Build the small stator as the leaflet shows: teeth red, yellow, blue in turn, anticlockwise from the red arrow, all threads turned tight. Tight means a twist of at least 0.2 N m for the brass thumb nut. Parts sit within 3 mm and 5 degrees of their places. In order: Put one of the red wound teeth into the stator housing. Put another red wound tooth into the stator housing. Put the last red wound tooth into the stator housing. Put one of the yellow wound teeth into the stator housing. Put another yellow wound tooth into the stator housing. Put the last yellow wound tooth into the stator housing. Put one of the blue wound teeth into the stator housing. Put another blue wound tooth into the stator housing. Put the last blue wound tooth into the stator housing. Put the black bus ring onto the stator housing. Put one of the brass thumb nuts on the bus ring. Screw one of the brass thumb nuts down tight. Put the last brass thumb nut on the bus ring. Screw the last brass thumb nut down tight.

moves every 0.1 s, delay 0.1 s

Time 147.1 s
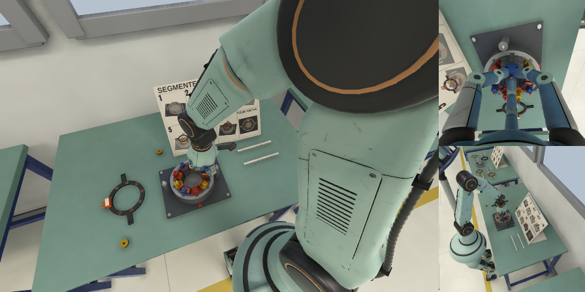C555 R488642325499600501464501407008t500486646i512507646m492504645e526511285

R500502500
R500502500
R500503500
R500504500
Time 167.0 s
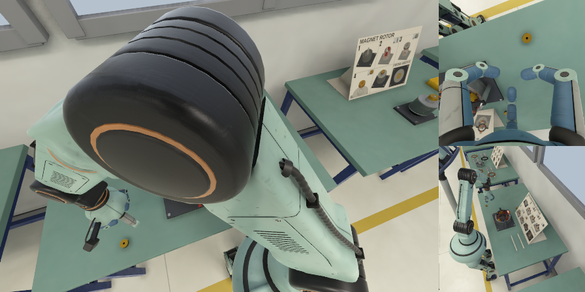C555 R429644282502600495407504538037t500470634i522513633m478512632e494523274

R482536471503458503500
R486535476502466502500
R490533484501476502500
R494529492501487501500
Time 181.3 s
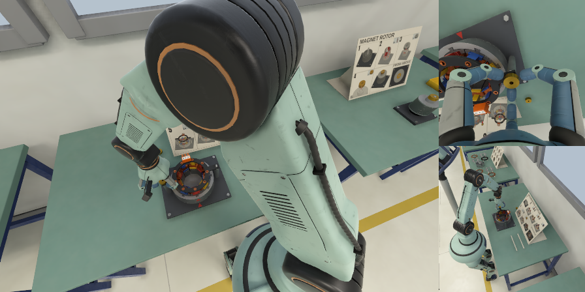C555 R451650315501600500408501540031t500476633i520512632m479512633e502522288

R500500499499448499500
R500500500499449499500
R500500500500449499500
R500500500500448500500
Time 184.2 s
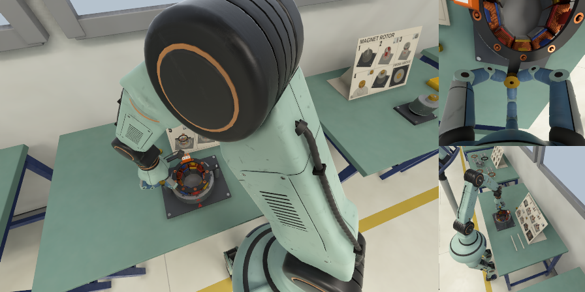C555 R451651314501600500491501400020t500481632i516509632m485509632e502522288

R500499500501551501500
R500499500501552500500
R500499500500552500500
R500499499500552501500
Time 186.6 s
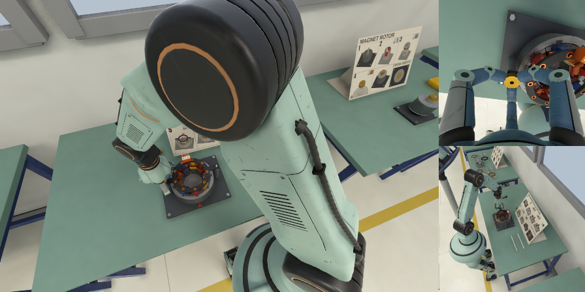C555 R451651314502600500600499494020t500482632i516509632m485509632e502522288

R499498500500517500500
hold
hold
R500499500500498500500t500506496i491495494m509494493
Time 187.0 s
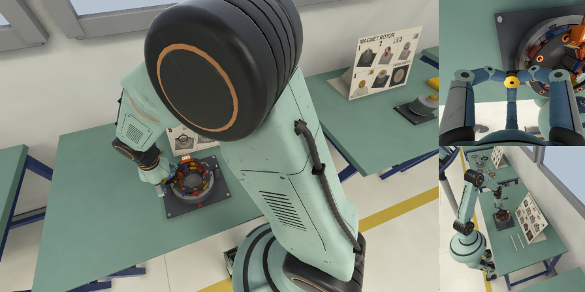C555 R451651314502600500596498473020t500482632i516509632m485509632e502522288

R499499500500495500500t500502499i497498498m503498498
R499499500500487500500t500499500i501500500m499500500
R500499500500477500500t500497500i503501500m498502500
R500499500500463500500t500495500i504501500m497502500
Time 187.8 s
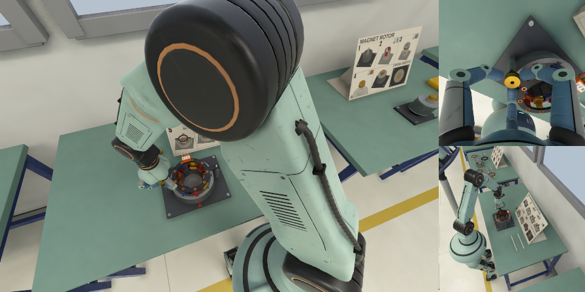C555 R451650314502600500585498553030t500476632i521511632m481511633e502522288

R500500500499448500500
R500500500499448499500t500500501
R500500500499448499500
R500500500499448500500
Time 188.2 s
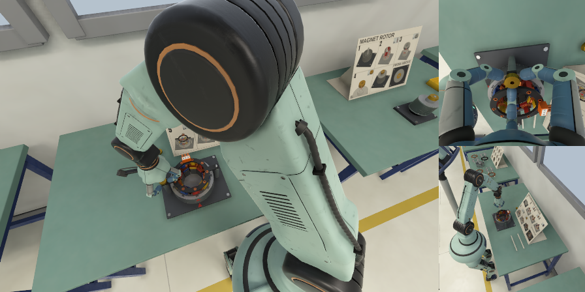C555 R451650314502600500512500599031t500476633i521512633m480512633e502522288

R500500500500448500500
R500500500500449500500
R500500500499448499500
R500500500499448499500
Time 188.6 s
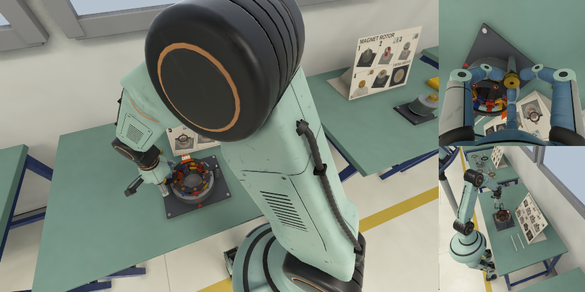C555 R451650314501600500438501578031t500476633i521512633m480512633e502522288

R500500500500449500500
R500500500500448500500
R500500500499447499500
R500500500499449499500
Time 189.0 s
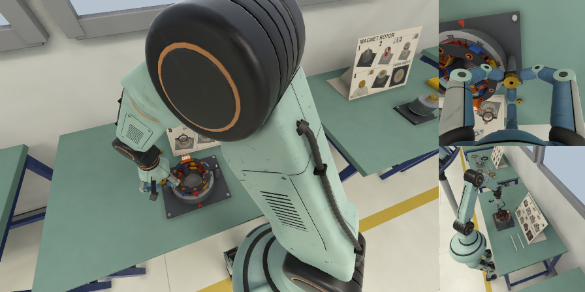C555 R451650314501600500402501520031t500476633i521512633m480512633e502522288

R500500500500449500500
R500500500500448500500
R500500500500448499500
R500500500500449499500
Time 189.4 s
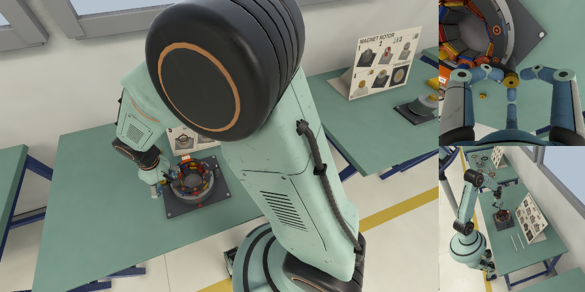C555 R451651314501600500416501445031t500476633i521512633m480512633e502522288

R500500500499449499500
R500500500499448499500
R500500500500448500500
R500500500500449500500
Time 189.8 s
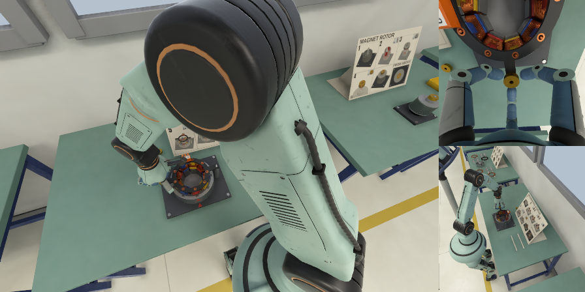C555 R451651314502600500480500402031t500476633i521512633m480512633e502522288

R500500500499448500500
R500500500499449499500
R500500500500451499500
R500500500500459500500
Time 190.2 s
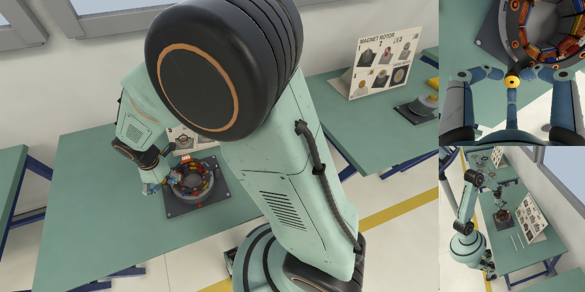C555 R451651314502600500554499416031t500476633i521512633m480512633e502522288

R500500500500470500500
R500500500500484500500
R500500500
hold
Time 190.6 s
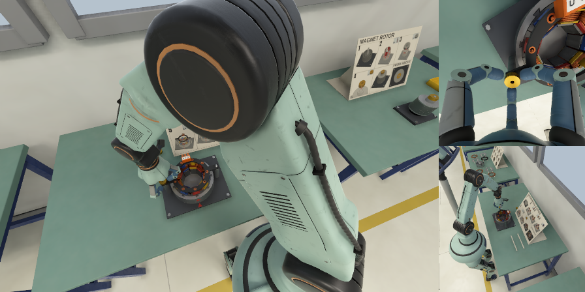C555 R451651314501600501581499442031t500476633i521512633m480512633e502522287

R500500500500500500500
hold
Rt500505500i496498500m504498500
R500500500500501500500
R500500500500504500500t500505500i496498500m504498500
R500500500500513500500t500501500m504497500
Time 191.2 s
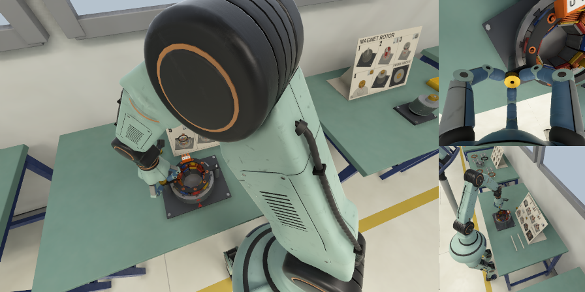C555 R451651314501600501581499442026t500480633i519510633m482510633e502522288

R500500500500523500500t500499500i500501500m504497500
R500500500500536501500t500501499i497499499m502499499
R500500500501547501500t500505496i492496495m506496495
R500500501501551500500t500509494i488493492m510494492
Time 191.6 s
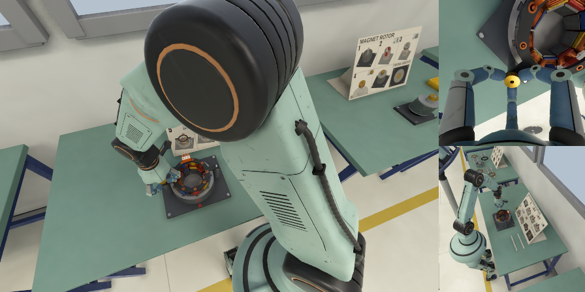C555 R451651314501600500548500412023t500480633i518510633m485509633e502522288

R500500501500552500500t500510494i487492491m512492491
R500499500500552501500
R501499500501552501500
R501499500500551500500
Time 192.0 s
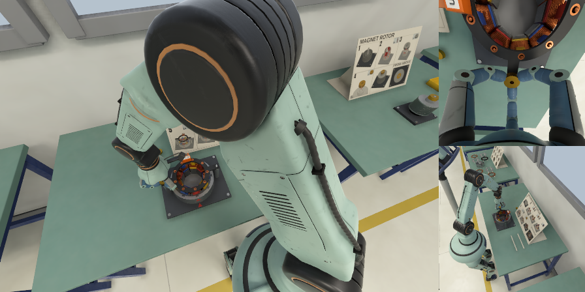C555 R451651314501600500472501404020t500481632i516509632m486509632e502522288

R500499500500552500500
R500499500500552500500
R501499499501552501500
R501499499501552501500
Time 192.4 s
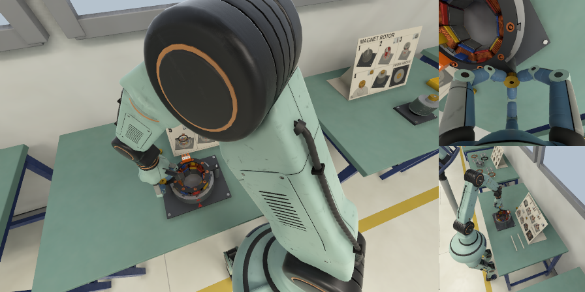C555 R451651315502600500417501444020t500481632i516509632m485509632e502522288

R500499499500553500500
R500499499500552500500
R500499499501551501500
R500499499501551501500
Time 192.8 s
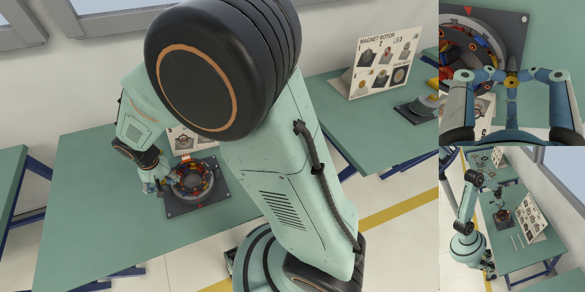C555 R451651315502600500402502519020t500481632i516509632m485509632e502522288

R500498499500551501500
R500499499500552500500
R500499499501552500500i489493493m512492491
R500498499501552500500
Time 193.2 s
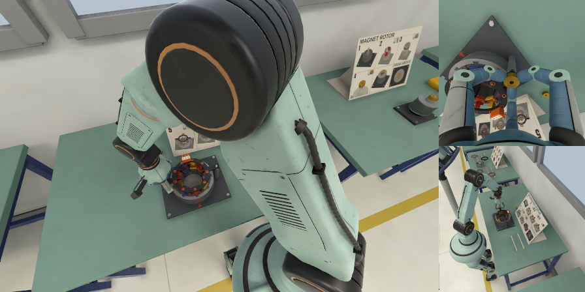C555 R451651315501600500444501583020t500481632i516509632m485509632e502522288

R499498499501552501500
R499499499501552501500
R499499499501552501500
R499499499501551500500
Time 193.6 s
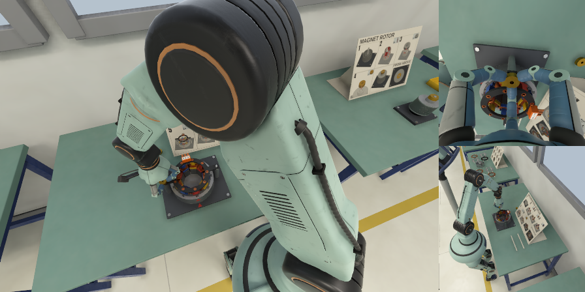C555 R451651315501600500519500598020t500482632i516509632m485509632e502522288

R499498499501552500500
R499498500501552501500i489492492m511491490
R499499500501552501500
R499499500500552501500
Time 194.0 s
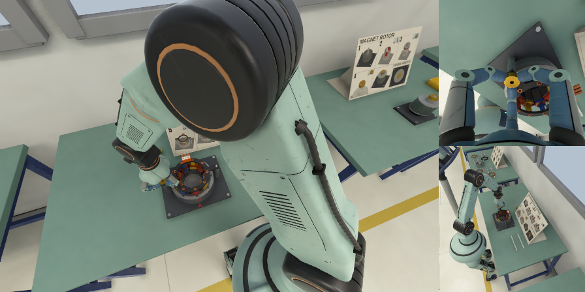C555 R451651315501600500587499548020t500481632i516509632m485509632e502522288

R499498500500551500500
R499498500501542500500
R499499500501530500500
R499498500500516500500
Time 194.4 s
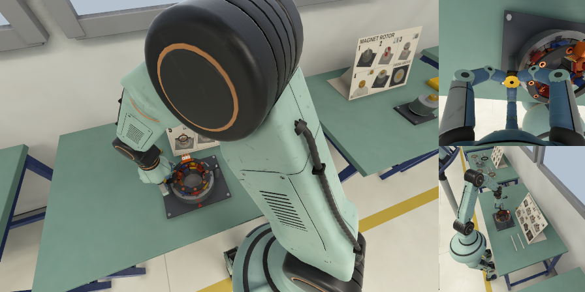C555 R451651314501600500598499483020t500481632i516509632m485508632e502522288

hold
hold
R499499500500498500500t500506496i491494494m508493493
R499499500500496500500t500502499i497498498m503498498
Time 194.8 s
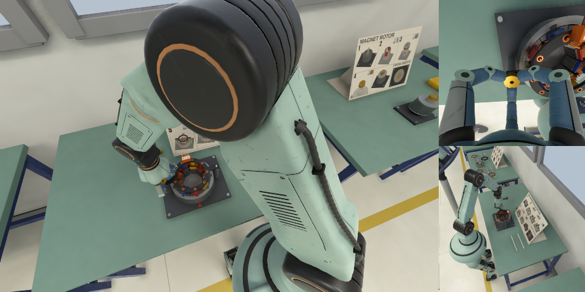C555 R451651314502600500596499473020t500481632i516509632m485508632e502522288

R499499500500487500500t500499500i501500500m499500500
R499499500500476500500t500497500i503501500m498501500
R500500500500463500500t500495500i504501500m497502500
R500500500499453499500
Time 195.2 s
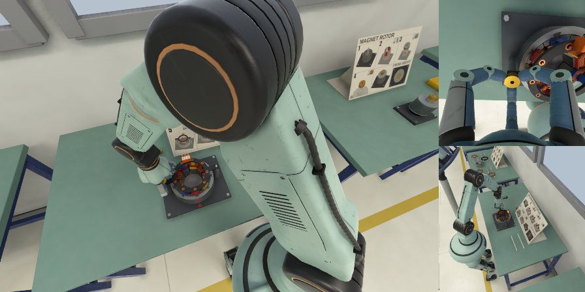C555 R451651314501600500600499493024t500480632i518511633m483509633e502522288

R500500500499449499500t500498500
R500500500499449500500i501501500m498501500
R501500500500448500500m498501500
R501500500500448500500
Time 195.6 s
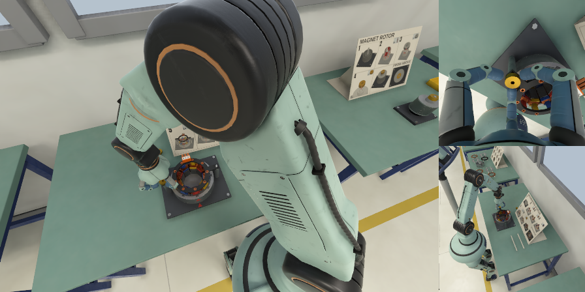C555 R451651314501600500579499562030t500476632i521511633m481511632e502522288

R500500500499448499500
R499500501499448499500
R500500500499449500500
R500500500500449500500
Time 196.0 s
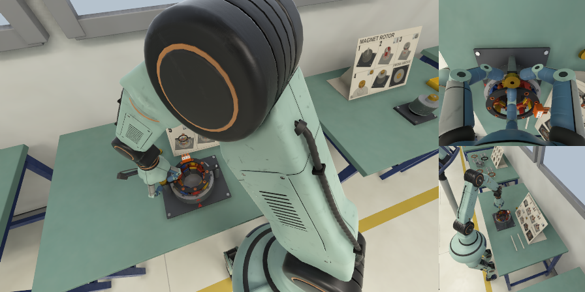C555 R451651315501600500511500599031t500476632i521512633m480512632e502522288

R500500500500448499500
R500500500499448499500
R500500500499449500500
R500500500500448500500
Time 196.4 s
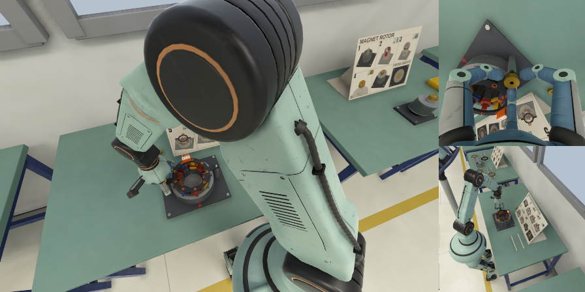C555 R451651314501600500438501578031t500476632i521512633m479512632e502522288

R500500500500448499500
R500500500499449499500
R500500500499448499500
R500500500500448500500
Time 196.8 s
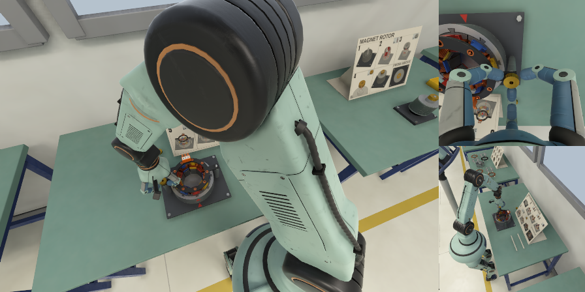C555 R451651314501600500401501511031t500476632i521512633m479512632e502522288

R500500500500448500500
R500500500499448499500
R500500500499449499500
R500500500500449500500
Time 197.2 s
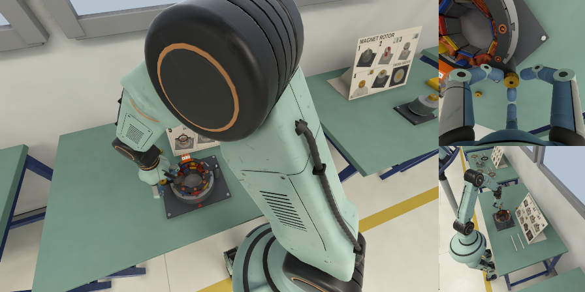C555 R451651314501600500422501437031t500476632i521512633m479512632e502522288

R500500500500448500500
R500500500500448499500
R500500500499448499500
R500500500499448500500
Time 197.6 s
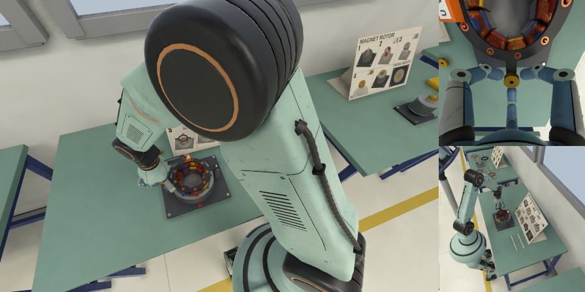C555 R451651315501600501489501401031t500476632i521512633m479512632e502522288

R500500500500448500500
R500500500500450500500
R500500500500460500500
R500500500500471500500
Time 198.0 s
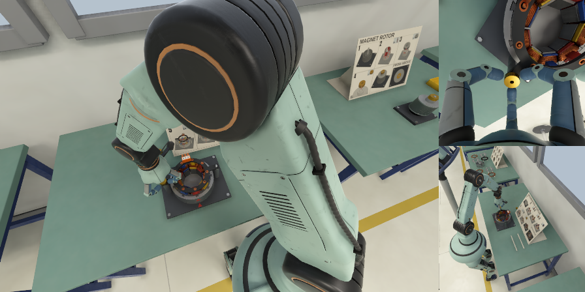C555 R451651314501600500562500422031t500476632i521512633m479512632e502522288

R500500500500484499500
hold
hold
R500500500500501500500t500505500i495498500m504498500
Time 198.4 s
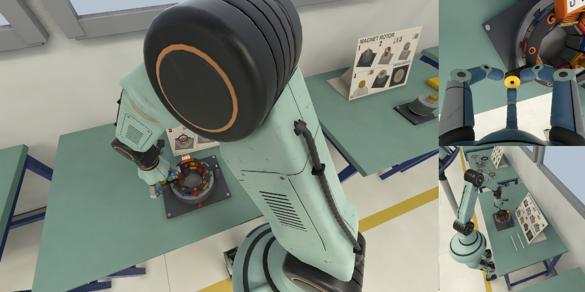C555 R451651314502600501581499442031t500476632i521512633m479512632e502522288

R500500500500504501500
R500500500500513501500t500505500i495498500m504498500
R500500500500524500500t500503500i499500500m504498500
R500500500500536500500t500498500m504497500
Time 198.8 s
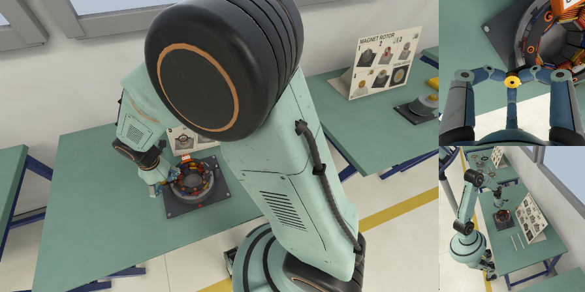C555 R451651315501600501572500431024t500481633i518510633m483510633e502522288

R500500500500546500500t500500499i496498498m503498498
R501500500500551500500t500505497i490494494m507495495
R500500500501552500500t500510494i486492490m511493491
R500500500501553501500t500510494i487492491m512492491
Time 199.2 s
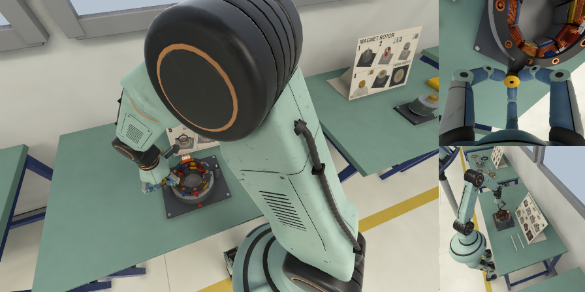C555 R451651314501600500521500402022t500480632i517509633m485510633e502522288

R500499500501552501500
R500499500500551500500i488493492m511493492
R500499500500552500500
R500499500501552501500
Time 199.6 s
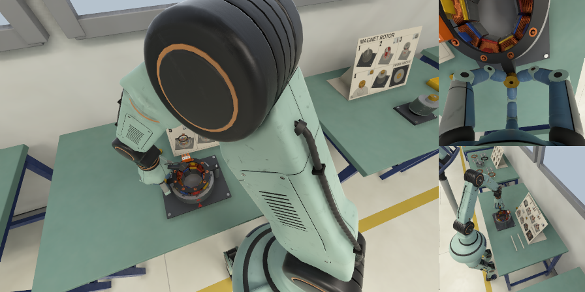C555 R451651314501600500445501416020t500481632i516509632m485509632e502522288

R500499500501551501500
R500499500500551500500
R500499500500551500500
R500499499501552501500
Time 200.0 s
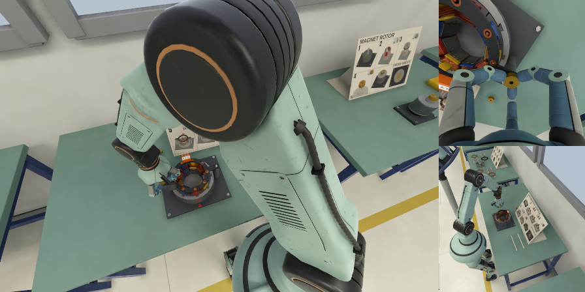C555 R451651315502600500402502479020t500481632i516509632m485509632e501522288

R500499499501553501500
R500499499500551501500m511492492
R500499499500551500500
R500499499501552500500
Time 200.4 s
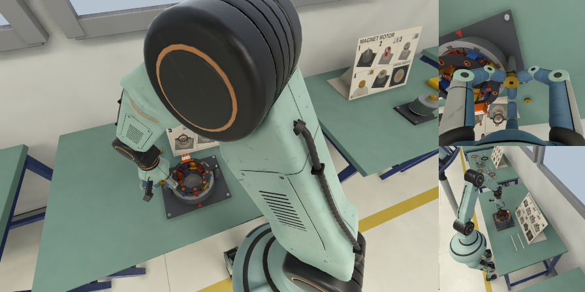C555 R451651314501600500416501555020t500481632i515509632m485509632e502522288

R500499499501552501500
R500499499501552501500
R500499499500552500500
R500499499500551500500
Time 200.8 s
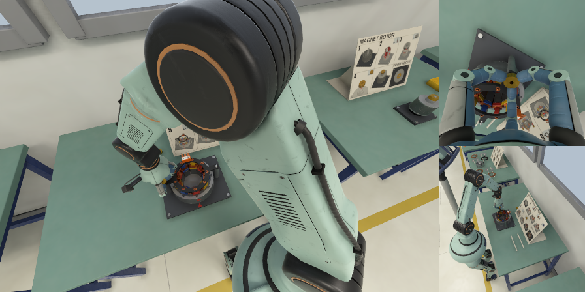C555 R451651315501600500480500598020t500481632i515509632m485509632e502522288

R500499499501551501500i489492493m511491491
R500498499501552501500
R499498499501552500500
R499499499501553500500
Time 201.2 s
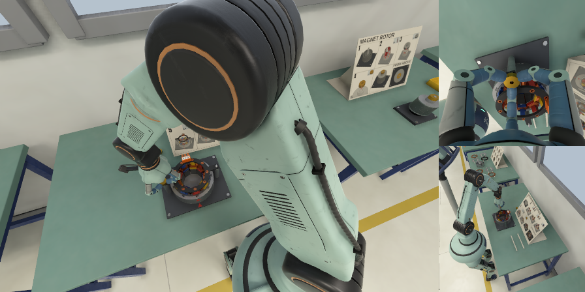C555 R451651315501600500554499584020t500481632i516509632m485509632e502522288

R499499499501552501500
R499499499501552501500
R499499500500550500500
R499498500500541500500
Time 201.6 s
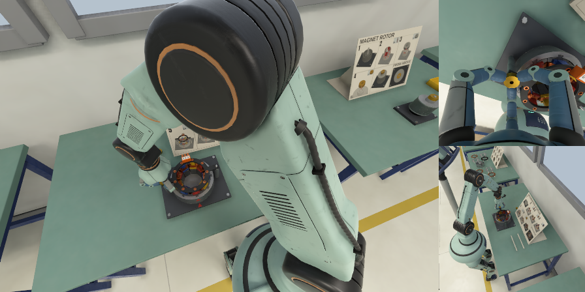C555 R451651314501600501598499520020t500481632i516509632m485509632e502522288

R499498500501530500500
R499499500501516500500
R499499500500505500500
hold
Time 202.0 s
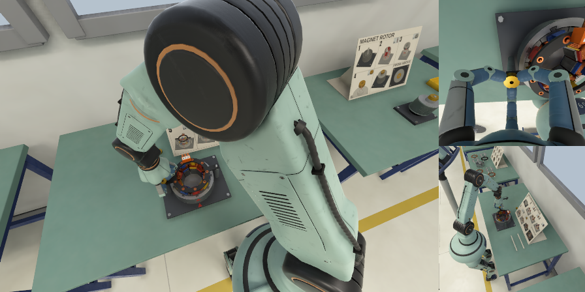C555 R451651315502600501596499474020t500481632i516509632m485509632e502522288

hold
R499499500500499500500t500504498i494496497m506495496
R499499500500496500500t500499500i499500500m501500500
R499499500500487500500t500498500i502501500m498501500
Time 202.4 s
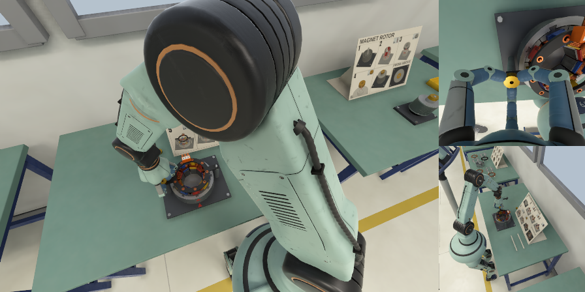C555 R451651314502600500597499474021t500481632i516509633m485509632e501522288

R499499500500476500500t500496500i504502500m497502500
R499500500500463500500t500496500m497502499
R500500500499453500500t500498499
R501500500499449499500t500499500i502501500m498501500
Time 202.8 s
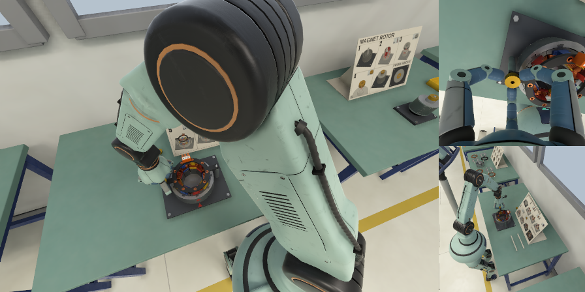C555 R451651315501600501598499518029t500477632i519511633m481511632e502522288

R500500500499448499500
R500500500499448500500
R500500500500448500500
R500500500500448500500
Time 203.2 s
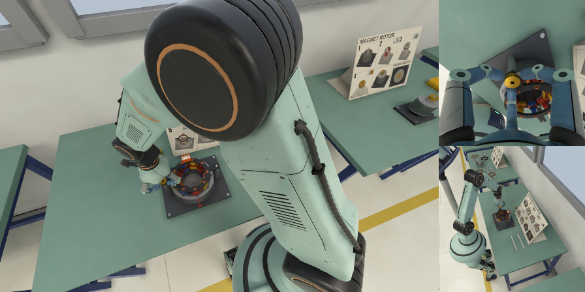C555 R451651315501600500557499582031t500476632i521512633m480511632e502522288

R500500500499448499500
R500500500499449499500
R500500500499449500500
R500500500500448500500
